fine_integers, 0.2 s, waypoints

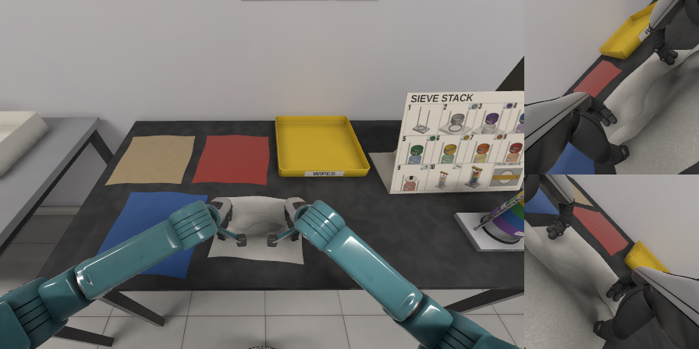R 457 -81 795, 1 0 -100, 100 7 0, 48, tips 15 14 124, 21 75 126, 4 79 125. L 458 103 795, 0 0 -100, -100 7 0, 45, tips 15 -17 124, 21 -73 125, 4 -81 125. Base. Head 0 48. Camera 150 0 1352, 67 0 -74, 0 -100 0
45728,-8125,79506,21387,22946,35,4773,1525,1445,12434,2122,7507,12591,405,7929,12544,45753,10251,79504,-21413,22924,-3,4532,1531,-1671,12429,2130,-7334,12519,447,-8072,12538,0,0,0,7,8393

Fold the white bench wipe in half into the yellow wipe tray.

45628,-8135,79273,21423,22977,-35,3844,1522,1835,12434,2122,6807,12591,405,7429,12544,45585,10254,79272,-21451,22967,77,3764,1531,-2071,12429,2130,-6934,12519,447,-7572,12538,-6,-26,1,3,8393
